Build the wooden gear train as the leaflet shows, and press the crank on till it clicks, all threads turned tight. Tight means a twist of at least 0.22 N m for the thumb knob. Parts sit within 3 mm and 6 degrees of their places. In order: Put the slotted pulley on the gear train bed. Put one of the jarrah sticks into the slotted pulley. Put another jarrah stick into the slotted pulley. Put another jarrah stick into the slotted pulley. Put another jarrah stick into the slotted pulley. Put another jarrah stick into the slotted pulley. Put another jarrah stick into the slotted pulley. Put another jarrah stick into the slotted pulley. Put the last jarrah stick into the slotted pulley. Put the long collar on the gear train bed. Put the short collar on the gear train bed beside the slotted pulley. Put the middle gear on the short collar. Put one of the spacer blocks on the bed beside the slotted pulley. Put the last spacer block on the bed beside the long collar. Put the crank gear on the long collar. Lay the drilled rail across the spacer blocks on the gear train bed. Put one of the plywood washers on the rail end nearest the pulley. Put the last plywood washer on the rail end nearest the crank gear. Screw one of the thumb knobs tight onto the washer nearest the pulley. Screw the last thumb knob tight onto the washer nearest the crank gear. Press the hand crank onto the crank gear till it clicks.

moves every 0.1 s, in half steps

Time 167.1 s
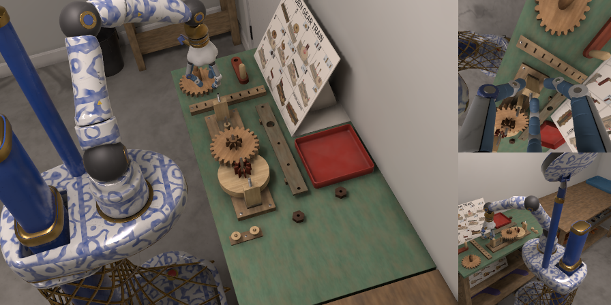C549 R449775562501600500597499523035t500474647i523513647m477513647e388680519

R460518607501502502500e487550560
R460518607501502502500e489556558
R459520608501502502500e495558556
R462522606e501560552
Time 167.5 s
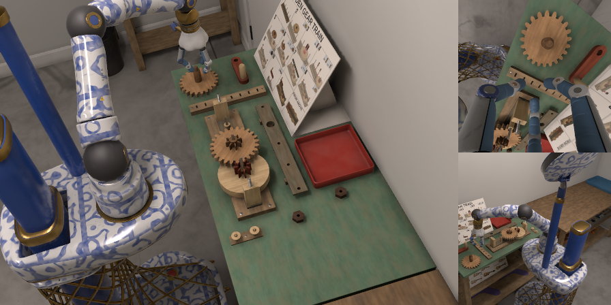C549 R440779587500600499598500521036t500474647i523513647m477513647e386692532

R464526599503502500500
R474538569
R486548535
R497534512
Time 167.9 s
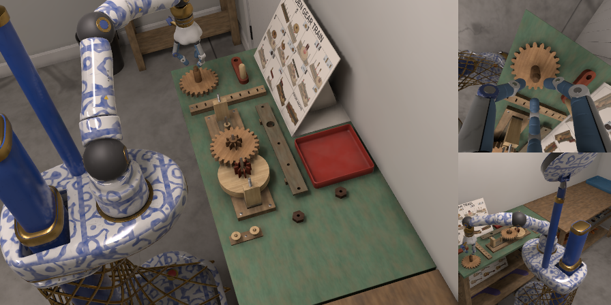C549 R434786602500600499598500520036t500474647i523513647m477513647e387703540

R500514503501500502500
R500500500
hold
R500502500
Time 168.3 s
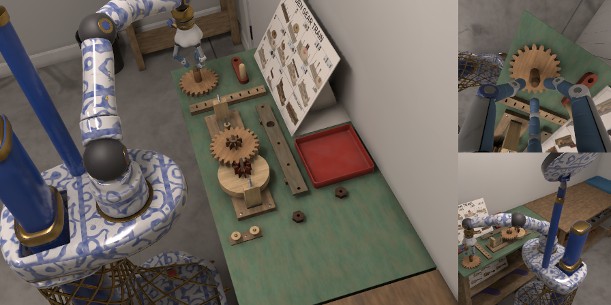C549 R434788603499600500598501520036t500474647i523513647m477513647e387703540

R500514500
R500526500
R500534500
R500536500
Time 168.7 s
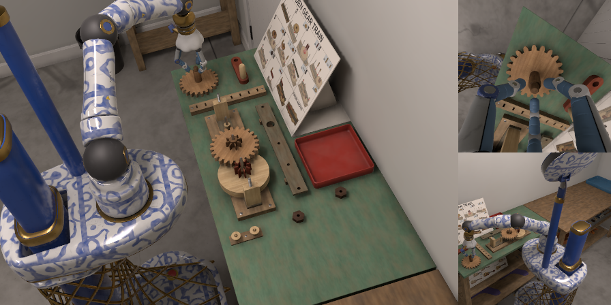C549 R434794603499600499598501520036t500474647i523513647m477513647e388705541

R500534500
R500530500
R500518500
hold
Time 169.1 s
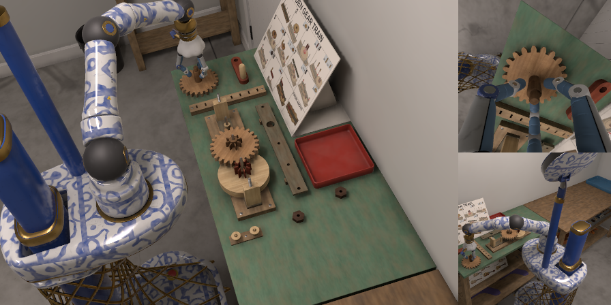C549 R434799603499600500598501520036t500474647i523513647m477513647e388708543

hold
Rt500503500i497499500m503498500
Rt500506500i495497500m505497500
Ri495497500m505497500
Rt500506500i495497500m505497500
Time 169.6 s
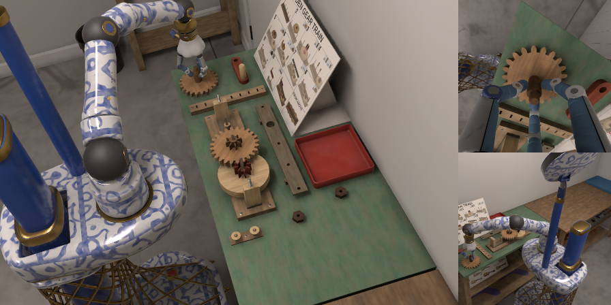C549 R434799603499600500598501520025t500480647i518510647m482510647e388708543

Rt500505500i494497500m505497500
Rt500506497i492496496m508495496
Rt500514492i482490488m519489488
Rt500519489i476487483m524486483
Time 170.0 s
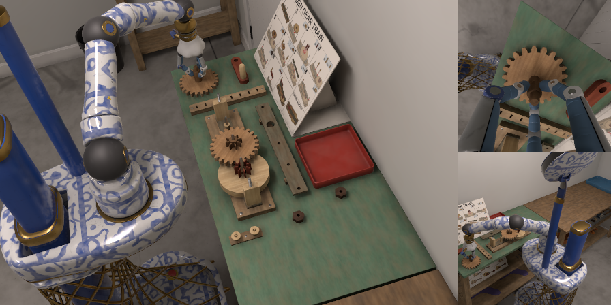C549 R434799603499600500598501520019t500482646i515508646m485509646e388708543

Ri478487485
Rt500522487i473485481m528484480
Rt500524486i472484479m529483478
Ri471484479
Rm529483477
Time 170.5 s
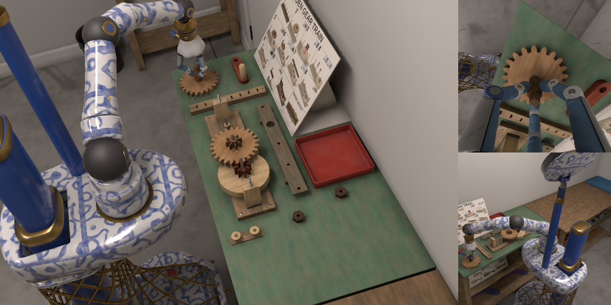C549 R434799603499600500598501520018t500483646i515508646m485509646e388708543

R499494498
R500466497
R502434496e494474485
R506408485e492460476
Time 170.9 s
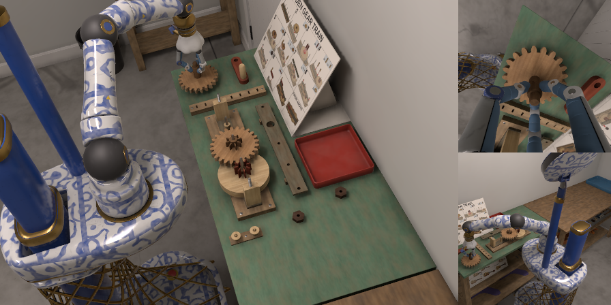C549 R434792602499600500598501520018t500483646i515508646m485509646e387705541

R511398472500502500500e495450466
R520400450
R527414430
R532432413498504501500
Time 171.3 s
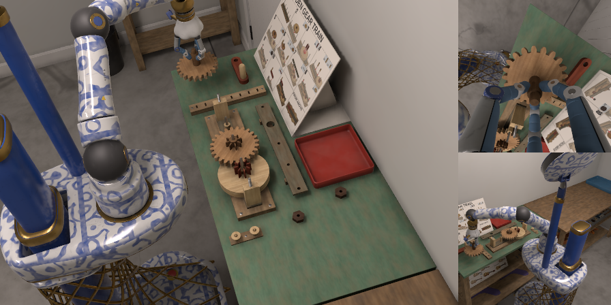C549 R437775595499600501598500519018t500483646i515508646m485509646e386692532

R537450402497506500500
R539462396e501448444
R540466393497504500500e502454446
R541468394
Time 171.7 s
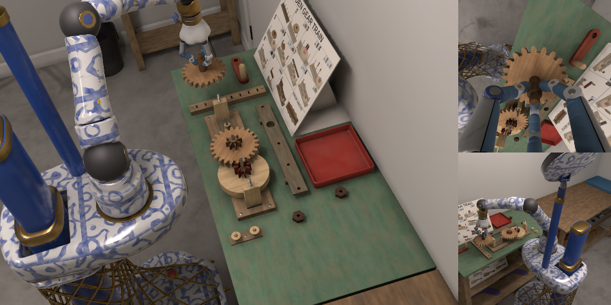C549 R444765575500600501599500517018t500483646i515508646m485509646e387681520

R541470394497504500500
R541470394497504500500
R540472393496504501500
R541482392496504501500e515472446
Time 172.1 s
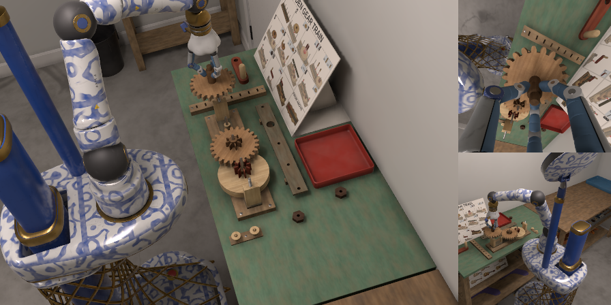C549 R453758550499600500599501514018t500483646i515508646m485509646e390672506

R540498397497504500500e512480456
R530528420497504500500
R520552447
R511560474m528482478
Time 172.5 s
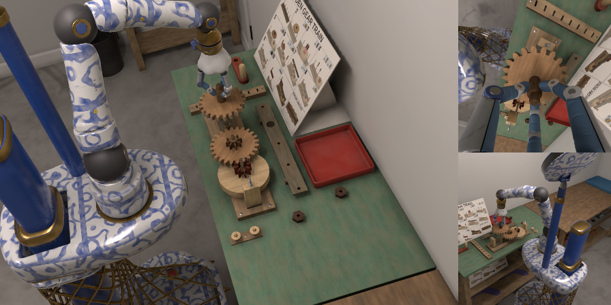C549 R459761534499600499599501512018t500483646i515508646m485509646e392670501

R504552489
R501532494
hold
R500500500
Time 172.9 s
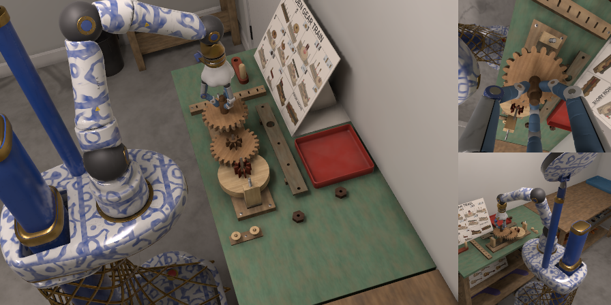C549 R460770532499600498599501511018t500483646i515508646m485508646e394671504

hold
hold
hold
R500504500501502502500
R500510500
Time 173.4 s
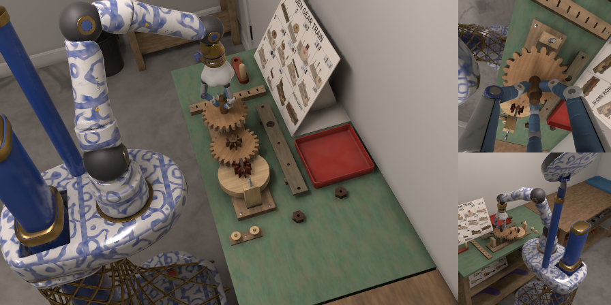C549 R460770532499600498599501511018t500483646i515508646m485508646e394671504

R500514500
R500514500
R500518500
R500522500
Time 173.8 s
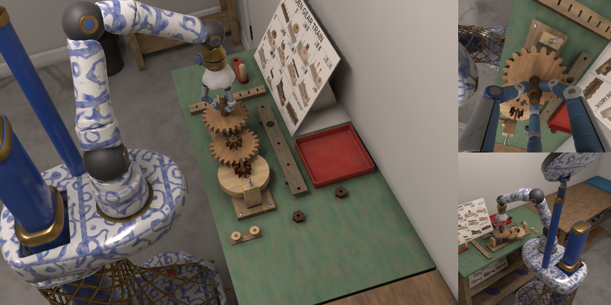C549 R460774532498600499599502511018t500483646i515508646m485508646e395672506

R500522500
R500518497
R500518497
R500518500
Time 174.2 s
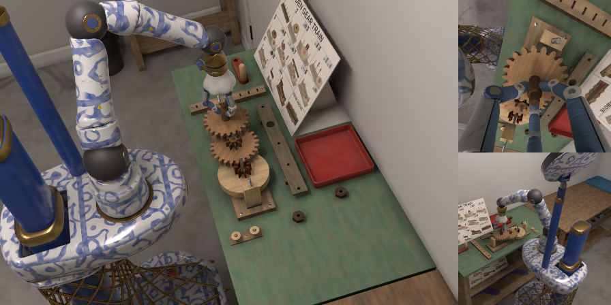C549 R460778532498600499599502511018t500483646i515508646m485508646e396673508

R500514500
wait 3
Rt500513494i484491491m516490491
Rt500501500i499500500m501500500
Rt500499500i501500500m499500500
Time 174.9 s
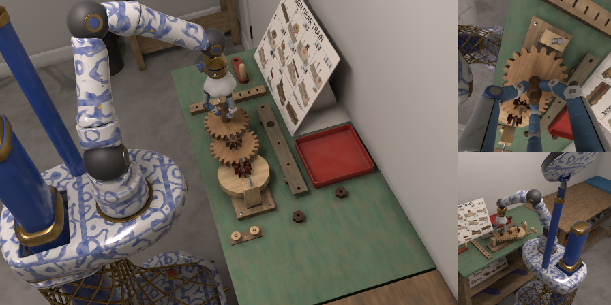C549 R460780532499600499599502511020t500482646i516509646m484509646e396674509

Rt500499500i501501500m499500500
Rt500498499i501501499m499500499
Rt500498499i501501499m498501499
Rt500496500i503502500m497502500
